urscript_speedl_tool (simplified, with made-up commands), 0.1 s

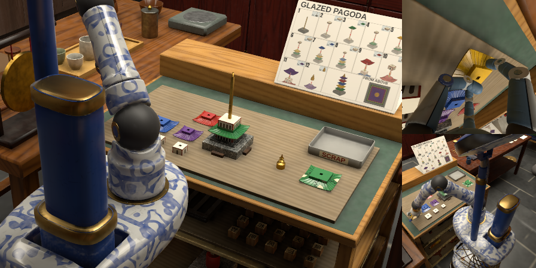R -190 951 1758, 23 89 39, 45 -45 77, 52, tips 0 16 116, 37 21 147, -37 22 147. Base. Camera 1777, 2 50 87, 100 -4 0

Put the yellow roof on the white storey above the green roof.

speedl(in_tool([0.000, 0.000, 0.000, 0.00, 0.00, 0.00]), a=5)
rq_move(177)
set_thumb([0.000, 0.000, 0.000])
set_index([-0.103, -0.054, 0.011])
set_middle([0.092, -0.052, 0.010])
set_base([0.000, 0.000, 0.00])
